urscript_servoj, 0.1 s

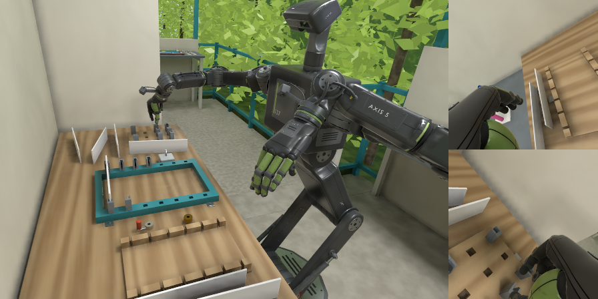R joints 59 71 -60 98 44 -96 95, 464 -509 951, -1 1 -100, 28 -96 -1, 14, tips 15 26 124, 15 68 126, 6 43 74, -10 40 66, -21 39 59. L joints 106 89 -78 138 78 -92 62, 349 338 1106, -1 0 -100, -97 -25 1, 96, tips 15 12 123, 21 -106 124, 4 -106 125, -13 -107 122, -28 -104 102. Torso joints 436. Base. Camera 687 793 1434, -38 -82 -43, -92 39 7
servoj([1.0250, 1.2450, -1.0432, 1.7089, 0.7722, -1.6794, 1.6542]) # right
rq_move(217) # right
set_thumb([0.015, 0.026, 0.124]) # right
set_index([0.015, 0.068, 0.126]) # right
set_middle([0.006, 0.043, 0.074]) # right
set_ring([-0.010, 0.040, 0.066]) # right
set_little([-0.021, 0.039, 0.059]) # right
servoj([1.8522, 1.5494, -1.3673, 2.4171, 1.3636, -1.6040, 1.0746]) # left
rq_move(0) # left
set_thumb([0.015, 0.012, 0.123]) # left
set_index([0.021, -0.106, 0.124]) # left
set_middle([0.004, -0.106, 0.125]) # left
set_ring([-0.013, -0.107, 0.122]) # left
set_little([-0.028, -0.104, 0.102]) # left
set_torso([0.436])
set_base([0.000, 0.000, 0.0000])

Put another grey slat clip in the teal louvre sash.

servoj([1.0164, 1.2535, -1.0294, 1.6164, 0.7777, -1.7027, 1.7024]) # right
set_index([0.015, 0.068, 0.125]) # right
set_ring([-0.010, 0.040, 0.065]) # right
set_base([0.000, 0.000, 0.0002])
